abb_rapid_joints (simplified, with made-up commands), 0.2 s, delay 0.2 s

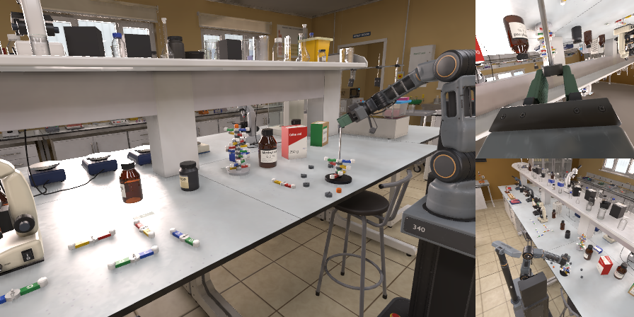R joints 116 3 114 70 57 76, 2 -459 1183, 55 -67 -51, 77 63 0, 28. Torso joints 521. Base. Camera 1146 226 1369, -59 -76 -26, -78 62 -5
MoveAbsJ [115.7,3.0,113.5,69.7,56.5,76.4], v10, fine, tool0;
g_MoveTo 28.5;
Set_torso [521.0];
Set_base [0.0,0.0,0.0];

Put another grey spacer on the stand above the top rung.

MoveAbsJ [115.7,3.8,114.4,70.7,55.9,74.6], v30, fine, tool0;
g_MoveTo 0.0;
